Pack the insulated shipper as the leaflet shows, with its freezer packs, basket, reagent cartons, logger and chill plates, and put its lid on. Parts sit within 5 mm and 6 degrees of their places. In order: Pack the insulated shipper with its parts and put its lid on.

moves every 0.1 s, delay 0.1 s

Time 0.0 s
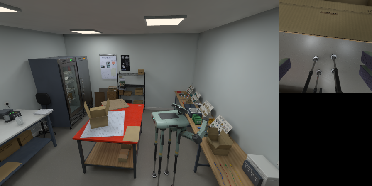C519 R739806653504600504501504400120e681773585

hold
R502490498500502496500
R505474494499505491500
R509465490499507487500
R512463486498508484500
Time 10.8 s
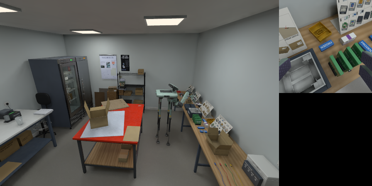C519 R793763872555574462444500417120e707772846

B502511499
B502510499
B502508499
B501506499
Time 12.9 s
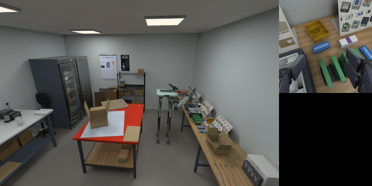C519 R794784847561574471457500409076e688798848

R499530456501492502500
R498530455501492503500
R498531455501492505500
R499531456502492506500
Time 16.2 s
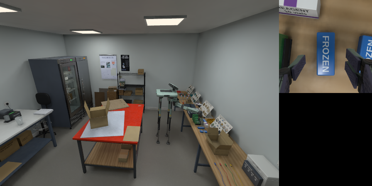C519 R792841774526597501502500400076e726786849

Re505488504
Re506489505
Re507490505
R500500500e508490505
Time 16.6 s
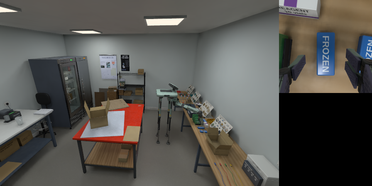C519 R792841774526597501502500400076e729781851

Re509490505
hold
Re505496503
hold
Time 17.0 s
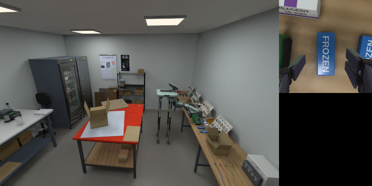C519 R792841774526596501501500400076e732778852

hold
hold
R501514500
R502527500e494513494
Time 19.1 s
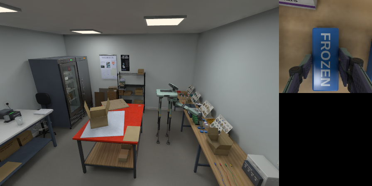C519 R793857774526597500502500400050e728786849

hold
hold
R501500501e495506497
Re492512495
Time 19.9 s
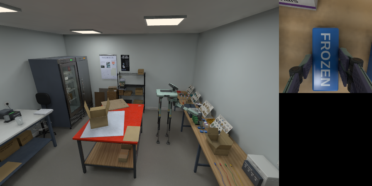C519 R793857774526597500502500400049e724793847

R500500500e496516497
Re498515497
Re499515498
Re500516498
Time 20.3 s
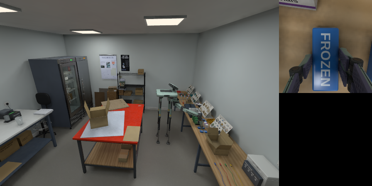C519 R793857774526597500502500400049e723799846

Re502517499
Re503515500
R500490500500502500500
R500474501500504500500e502504499
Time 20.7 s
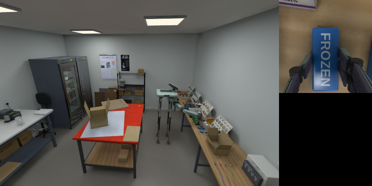C519 R793857774526597500501500400049e723801846

R500458502500507500500e500493500
R500451504500511500500
R501445508500513500500
R501449514500514500500
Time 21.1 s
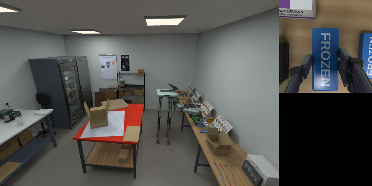C519 R793838775526597496488499401049e721795846

R502450520500515500500
R502454527501515500500
R503461536501516499500
R504470543501516499500
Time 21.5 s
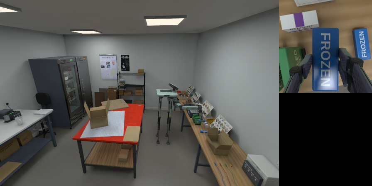C519 R794818785524597490466499406049e712785847

R504482548501516500500
R504491552501517500500
R504499553501517500500
R504501553501517500500
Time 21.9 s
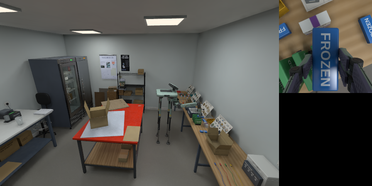C519 R795811806521596484443499418049e702780849

R505502554501518500500
R505502553502518500500e499493503
R505502555502518500500e504496501
R505502554501517500500e508492502
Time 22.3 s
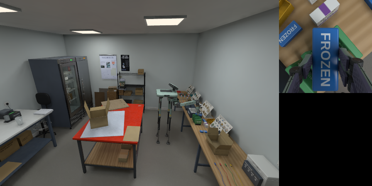C519 R797812829516596479423499436049e701777850

R505502555501518500500e511488503
R504502554501518500500
R505501555501517500500
R505501554501516500500e524490503
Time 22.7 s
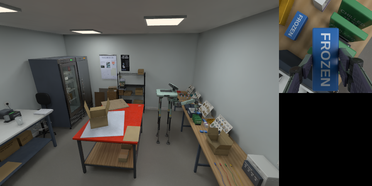C519 R799812853510596475409500459049e706771852

R505501554501516500500e530498501
R505502554501516500500e532496503
R505502555501516500500e535495505
R505502554501515500500e537495507
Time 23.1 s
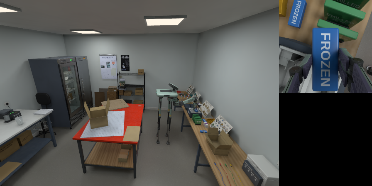C519 R800813876504596474401500483049e719768854

R505505554501514500500e539496509
R505509553501514500500e539493512
R503514542500511500500
R502519528500508500500
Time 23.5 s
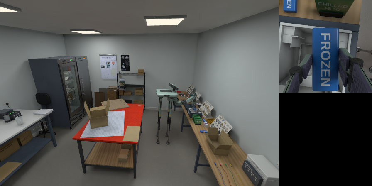C519 R802816899499596474400500504049e735765858

R501516514501505500500
R501507504
hold
hold
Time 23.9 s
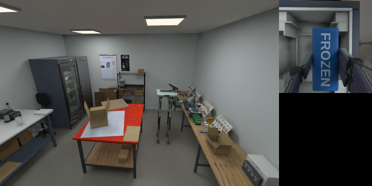C519 R802822904497596474401499510049e738766859

R500501500
R500509500
R501519500500501500500
R501530500
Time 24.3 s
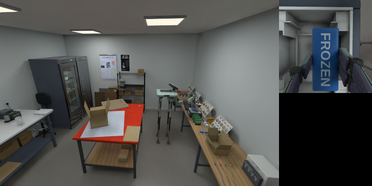C519 R802824904497597474401499510049e738767859

R500537500
R500538500e505519493
R500534500
R500526500
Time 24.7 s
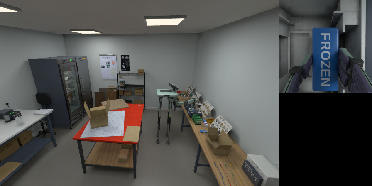C519 R803840904497597474401499511049e741774856

R500518500
R500511500
R499508500
R500507500
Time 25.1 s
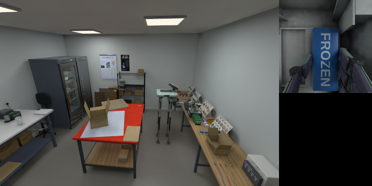C519 R803847904497596474401499511049e742777856

R500505500
R500503500
hold
hold
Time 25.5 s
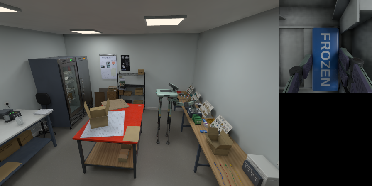C519 R803849904497597474401499511049e742778856

R500501500500500500510
R500501500500500500509
hold
hold
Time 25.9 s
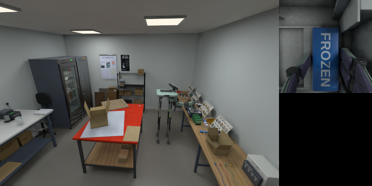C519 R803850904497597474401499511058e742778856

R499493500
R500480500
R501466499499500500500
R501456497497500500500
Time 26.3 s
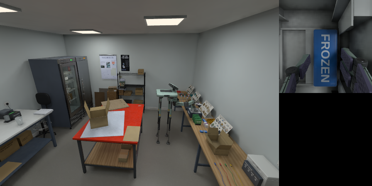C519 R803841904497596474401500511058e741774857

R506455488495499500512
R513461475492499501500
R520473463489499502500e503488507
R524484456489499502500
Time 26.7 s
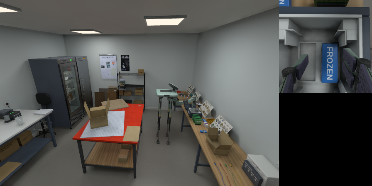C519 R808825894496593463400500509071e739765860

R525493455490499501500
R525498453491499500500
R525501453494498500500
R525503453
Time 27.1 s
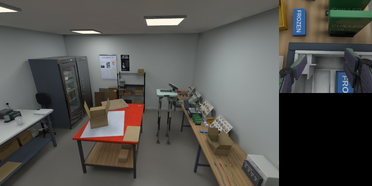C519 R819823875495588453400499508070e741765861

R526504453500498499500
R526505454502498499500
R526508454505498499500
R525512454508499498500
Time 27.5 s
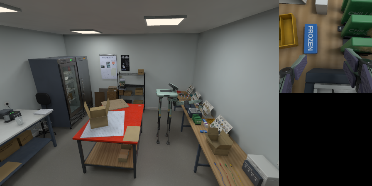C519 R830825855496590457400499506070e744771859

R523519457509499498500
R521527462510498498500
R516531472509498499500
R509531485506499499500
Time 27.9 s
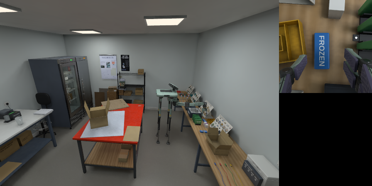C519 R838835839498596471400499504070e749781858

R504523495503499499500
R501511499501500499500
R500503499
hold
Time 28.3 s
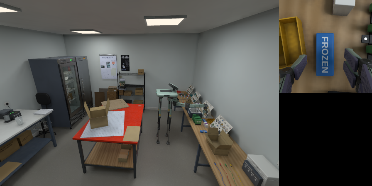C519 R839841837499597474400500504070e750785857

R500500500
R500508500
R501520500
R501529499
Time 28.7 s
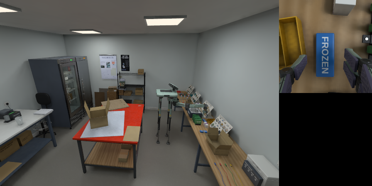C519 R839845837499597474400500504070e750787856

R501530500
R500526500
R500519500
R500511500
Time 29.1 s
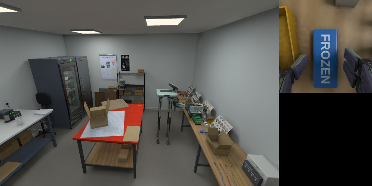C519 R840856837499597474400500504070e750792855

R500504500
hold
hold
R500500500500500500468
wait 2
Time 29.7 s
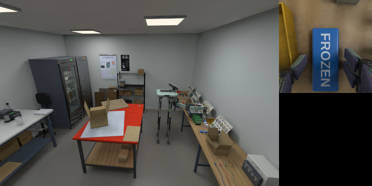C519 R840857837499597474400500504069e750792855

hold
hold
hold
hold
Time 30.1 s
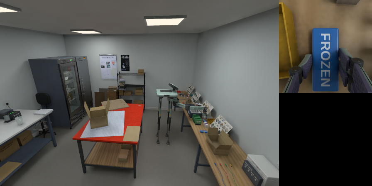C519 R840857837499597474400500504050e750792855

hold
hold
hold
R500493500
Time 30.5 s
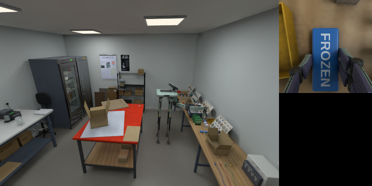C519 R840857837499597474400500504049e750792855

R500480500
R499465502
R499454504
R498449506500501500500
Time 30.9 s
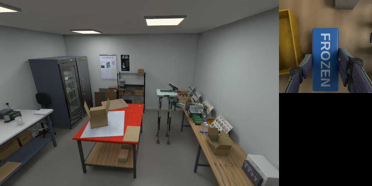C519 R839846838499597474400500504049e749786857

R497450511
R496451516500501500500
R494453522500501501500
R492460529500502501500e498481507
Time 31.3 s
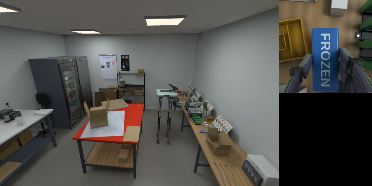C519 R838825843499597474400500505049e748775860

R489468537
R487477543500501500500
R486488547
R486496550501501501500
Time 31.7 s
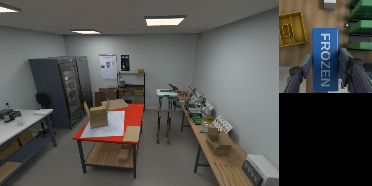C519 R833812860499596473400501507049e745768861

R485501550501502501500
R485503550
R485504551501501500500
R486507551501501500500
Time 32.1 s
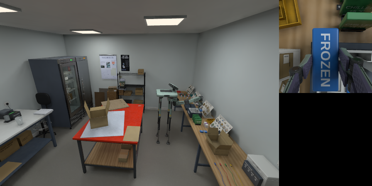C519 R826812881498596473400500508049e745765863

R486511548
R488516540501501501500e510503503
R492520527
R497517513501501500500
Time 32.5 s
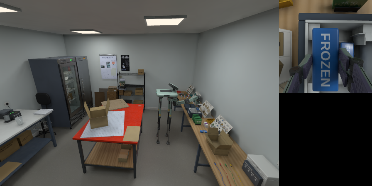C519 R821818900497596474400500510049e749765865

R499508504
R500502501
R500500500
hold
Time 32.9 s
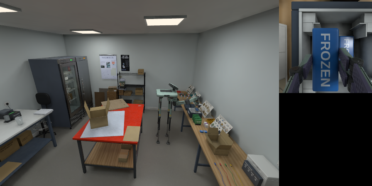C519 R820821902498597474401500510049e749766864

R500505500
R500515501
R500527501
R501535500
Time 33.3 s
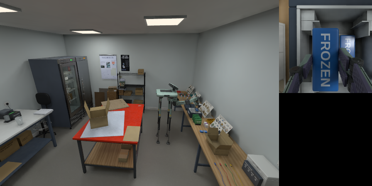C519 R820828902497597474401500510049e750768863

R500538500
R500536500500500500500
R500530500
R500521500
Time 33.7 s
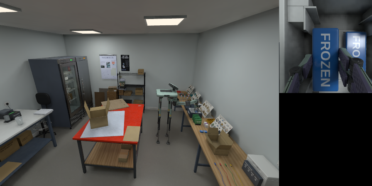C519 R820843902497596474401500511049e752775862

R499515501500500500500
R499510500
R500507500
R500506500
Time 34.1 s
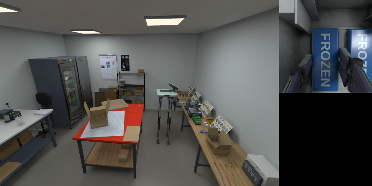C519 R820848902497596474401500511049e753777861

R500504500
hold
hold
R500501500500500500510
R500501500500500500509
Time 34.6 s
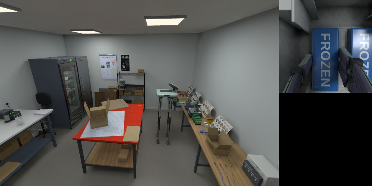C519 R820849902497596474401500511049e753777861

hold
hold
R500492500e500500500
R500479500
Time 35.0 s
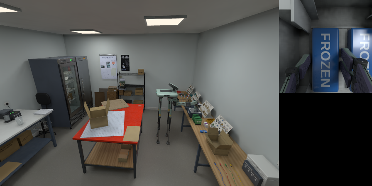C519 R820849902497596474401500511059e753777861

R500464500
R500452500499500500500
R503448496495499501524
R507448490490498502500
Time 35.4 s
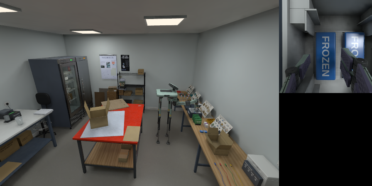C519 R820832902497596473401500510059e751768864

R514458480487498502500
R524471468485497501500
R530489460485497501500
R532502456485496501500
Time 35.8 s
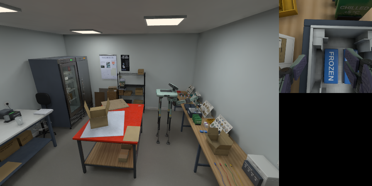C519 R828817892497589455400500506081e755761871

R532511455486496500500
R531516457488496500500
R532519457491496499500
R532520458494495499500
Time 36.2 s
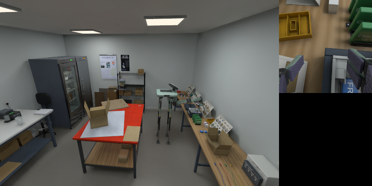C519 R842821873498579439400499501083e761765873

R532519458497495499500
R532520458500495499500
R531520459503495499500
R532520457505496500500
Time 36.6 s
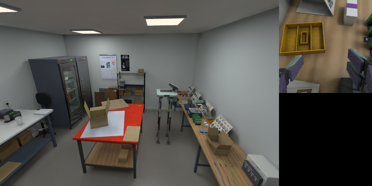C519 R856829855502578438400499495082e767774873

R532520458506496500500
R532520459507496499500
R528518463506496499500
R522515472504497499500
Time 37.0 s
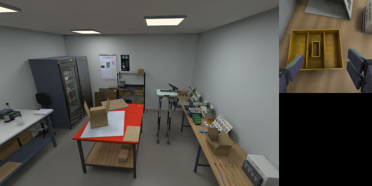C519 R870837837504585447400499491082e778787879

R514510482502498499500
R506505492
hold
hold
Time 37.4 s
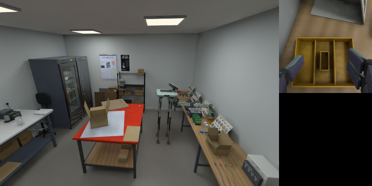C519 R874840831506586450401500488083e783791884

hold
hold
R501514500
R501528500
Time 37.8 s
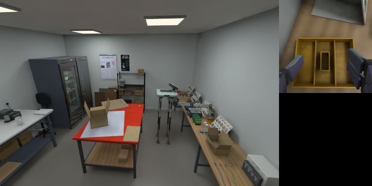C519 R874841831506586450401500488082e783792883

R502534499
R501530499
R500524500
R500517500
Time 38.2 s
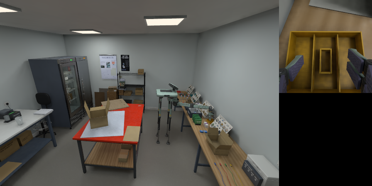C519 R875854831506586450401500488083e783798882

R500508500
hold
hold
R500500500500500500464
